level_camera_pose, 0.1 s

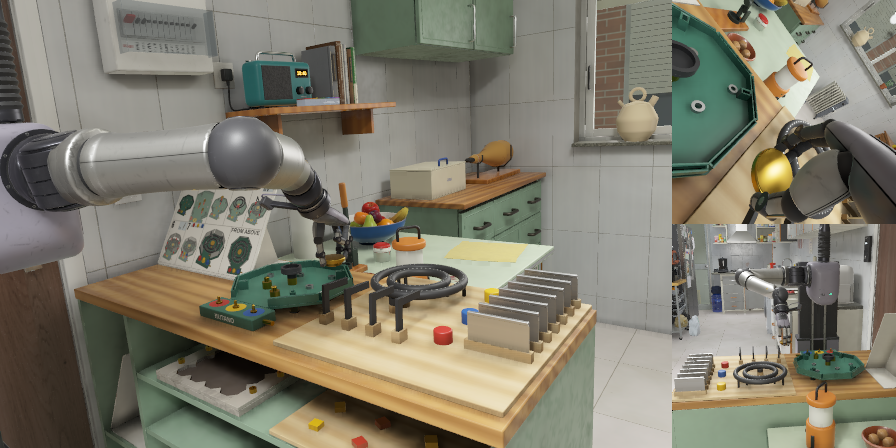R -27 268 992, 1 100 -1, 64 0 77, 44, tips 13 10 105, 21 67 105, 5 67 105, -9 37 47. Base. Camera 390, -2 20 98, 100 8 0
R493567498501600499564500577044t500500500i500500500m500500500r500500500 B500500500

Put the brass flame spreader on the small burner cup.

R482568513501600500545500589029t501514498i499493499m500493498
